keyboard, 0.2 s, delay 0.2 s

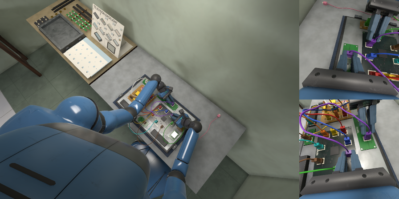R 112 1089 333, -51 68 52, 71 -1 70, 17. L 107 1092 444, 51 70 -50, -71 1 -71, 17. Base. Camera 1155, -5 92 39, 100 6 0

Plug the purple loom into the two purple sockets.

R> f1 x17 L> x17
